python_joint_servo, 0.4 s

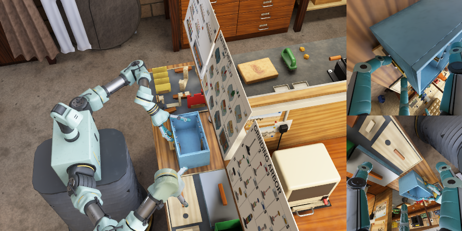R joints 133 61 -99 93 -97 122 69, 440 -322 229, 14 34 -93, -34 90 28, 142, tips 0 -82 147, 71 41 147, -71 41 147. L joints 90 36 -71 129 -138 93 75, 481 33 85, 48 -45 -75, 87 26 41, 105, tips 0 103 135, 34 -20 146, -33 -20 149. Torso joints 233. Base. Camera 414 -936 1527, 5 60 -80, 98 -16 -7
right.servo_j([2.327, 1.063, -1.734, 1.625, -1.695, 2.125, 1.204])
right.gripper.move(0.142)
right.move_thumb(0.000, -0.082, 0.147)
right.move_index(0.071, 0.041, 0.147)
right.move_middle(-0.071, 0.041, 0.147)
left.servo_j([1.572, 0.626, -1.241, 2.243, -2.406, 1.629, 1.302])
left.gripper.move(0.105)
left.move_thumb(0.000, 0.103, 0.135)
left.move_index(0.034, -0.020, 0.146)
left.move_middle(-0.033, -0.020, 0.149)
torso.move(0.233)
base.move(0.000, 0.000, 0.000)

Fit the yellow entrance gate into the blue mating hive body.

left.servo_j([1.572, 0.628, -1.241, 2.244, -2.407, 1.630, 1.303])
left.gripper.move(0.106)
left.move_index(0.034, -0.019, 0.146)
left.move_middle(-0.036, -0.021, 0.145)
